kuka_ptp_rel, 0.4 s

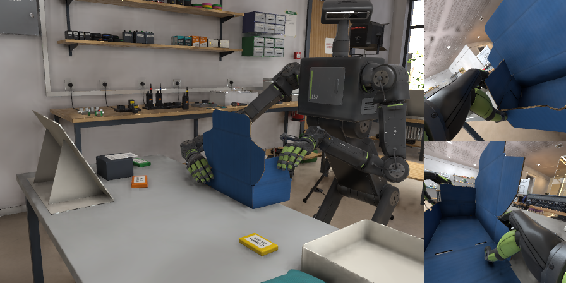R joints 40 25 -37 44 125 -67 -68, 548 -129 808, -12 73 -67, 63 58 52, 55, tips 19 14 121, 21 85 125, 4 84 125, -12 85 122, -28 87 109. L joints 0 13 -44 123 -57 -77 62, 435 123 878, 59 20 -78, -73 -28 -62, 80, tips 13 0 125, 21 -94 126, 4 -96 126, -12 -90 122, -28 -92 108. Torso joints 421. Base. Camera 1286 893 1202, -57 -80 -20, -81 58 1

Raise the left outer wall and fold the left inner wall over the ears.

R: PTP_REL {A1 0.16, A2 -0.13, A3 0.12, A4 -0.52, A5 0.09, A6 -0.38, A7 -0.15}
R: GRIP(67.0)
L: PTP_REL {A1 0.89, A2 9.74, A3 0.83, A4 2.31, A5 12.99, A6 12.61, A7 -1.53}
L: GRIP(67.0)
L: SET_thumb({thumb_x 1.3, thumb_y -11.7, thumb_z 0.6})
L: SET_index({index_x -0.3, index_y 5.5, index_z 0.0})
L: SET_middle({middle_x 0.0, middle_y 3.1, middle_z -1.0})
L: SET_ring({ring_x -1.0, ring_y -0.2, ring_z 0.0})
L: SET_little({little_x 1.0, little_y 0.1, little_z -0.5})
